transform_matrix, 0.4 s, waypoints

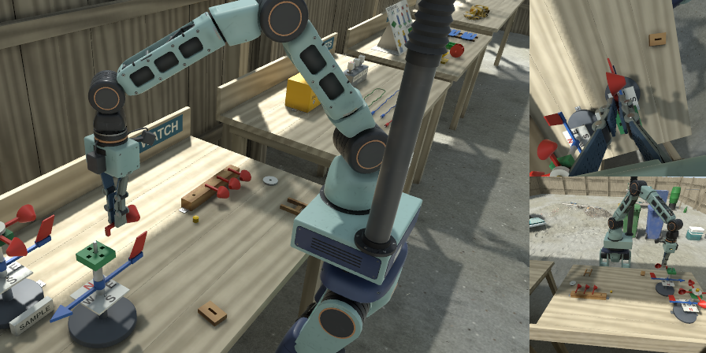R 417 377 261, -2 2 -100, -100 7 2, 7. Base. Camera -249 1006 919, 39 -76 -52, -86 -50 9
matrix: -0.066 -0.998 -0.019 0.417 -0.998 0.066 0.018 0.377 -0.017 0.020 -1.000 0.261; gripper: 0.007
base: 0.000 0.000 0.000

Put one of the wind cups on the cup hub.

matrix: -0.023 -1.000 -0.016 0.411 -0.999 0.023 0.027 0.401 -0.026 0.017 -1.000 0.257; gripper: 0.000
